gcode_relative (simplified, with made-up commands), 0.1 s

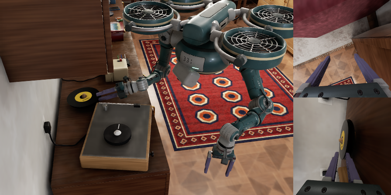R 380 -376 862, 67 -70 -24, -17 17 -97, 23. L 387 298 763, 8 -2 -100, 46 -88 6, 80. Camera 1199 493 1776, -64 -45 -62, -58 81 1

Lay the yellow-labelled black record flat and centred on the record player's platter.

T1 G91 G1 X1.5 Y-3.6 Z0.3 A-0.8 B-0.8 C0.0 S22.5
